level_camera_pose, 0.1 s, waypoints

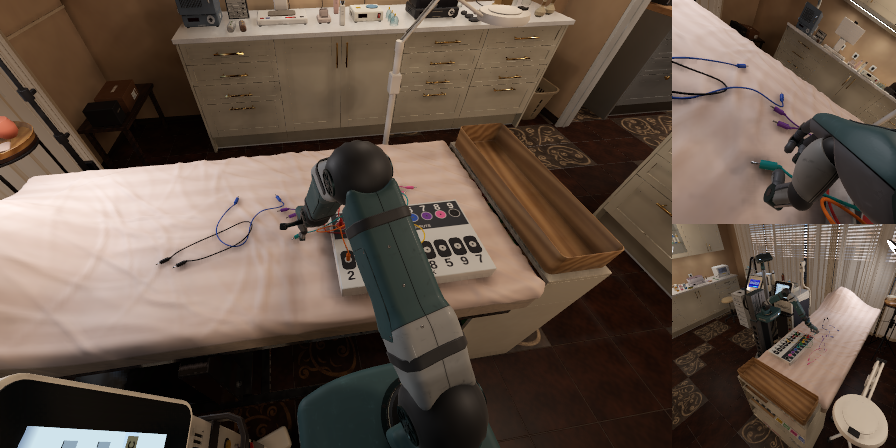R -120 767 635, -17 98 -3, -17 0 98, 17, tips 17 24 107, 17 70 108, 6 43 74. Base. Head -12 49. Camera 798, 0 75 66, 100 0 0
R470692409483598497483500598017t500500500i500500500m500500500 B500500500 E500500

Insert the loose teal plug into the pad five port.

R470693409483599497483500598017 E500497
